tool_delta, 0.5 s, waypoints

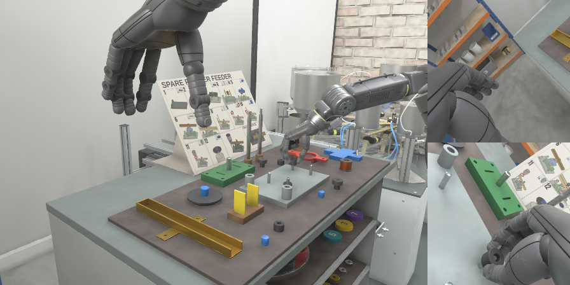R 227 341 963, -6 100 -1, -98 -6 20, 13, tips 11 27 104, 20 52 105, 4 52 105, -8 36 47, -18 35 43. L -47 72 355, 0 100 0, 75 0 -66, 81, tips 13 10 103, 18 -89 104, 3 -90 105, -11 -90 102, -24 -88 86. Base. Camera 397, 0 29 96, 100 0 0

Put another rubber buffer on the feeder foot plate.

R500499518500500500488t502521492i498490497m500490496r500499500l500500500 L500500500500500500500 B500500500
